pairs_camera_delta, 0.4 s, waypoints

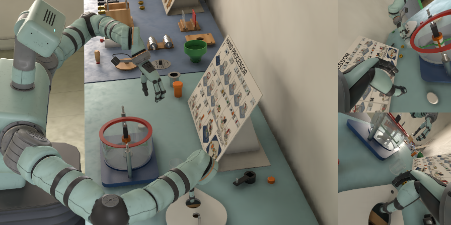R 60 228 1592, 2 81 59, -14 -58 80, 60, tips 13 0 105, 20 73 105, 5 73 105. L -56 -57 1812, 4 84 54, -74 -34 58, 40, tips 13 -13 105, 20 -66 106, 5 -65 106. Base. Camera 1082, -4 -84 -55

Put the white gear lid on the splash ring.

R: grip=-5 thumb thumb_x=+0 thumb_y=-3 thumb_z=+0 index index_x=+0 index_y=-8 index_z=+0 middle middle_x=+0 middle_y=-8 middle_z=+0 | L: position x=+0 y=+0 z=+0 grip=+1 thumb thumb_x=+0 thumb_y=+1 thumb_z=+0 middle middle_x=+0 middle_y=+0 middle_z=+0 | base forward=+0 left=+0 turn_left=+0.0
